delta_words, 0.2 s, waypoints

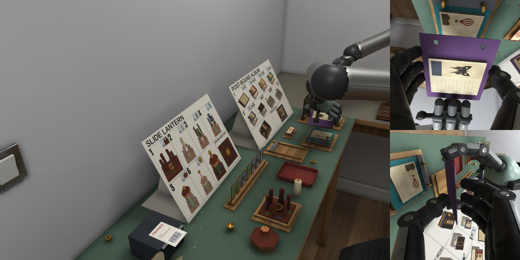R 535 620 1347, -46 43 -78, -22 -90 -37, 15, tips 0 -17 145, 23 17 147, 0 16 147, -23 15 147. L 507 655 1295, 37 79 50, -84 5 54, 96, tips 0 60 145, 23 -54 146, 0 -53 146, -23 -54 147. Base. Camera 785, -2 47 88, 100 5 0

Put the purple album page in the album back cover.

R right 4 up 4 away 6 tipaway 0 open 4t500498500i500501500m500502500r500501500 L left 2 down 2 near 2 tipnear 1 close 15t500490501i500505500m500506500r500503500 B500500500
